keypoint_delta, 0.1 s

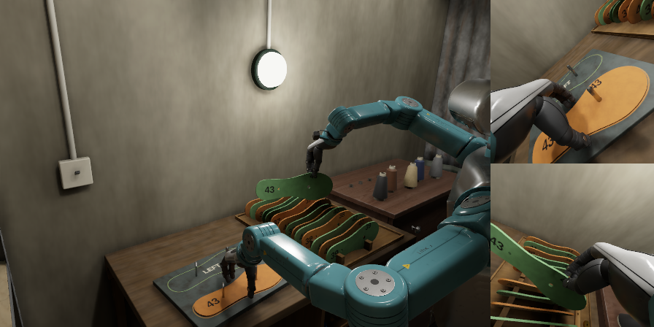R 238 390 1128, -9 99 -8, -29 5 96, 0, tips 15 40 124, 23 54 126, 6 53 125. L -12 581 771, 2 100 4, 63 2 -77, 71, tips 14 -2 124, 24 -91 125, 6 -86 125. Base. Camera 614, 0 30 95, 100 0 0

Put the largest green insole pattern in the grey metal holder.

R496502476471480443481492452t502516494i498492496m499492496 L500489500511500486489499514t501508500i500492500m500488500 B500500500
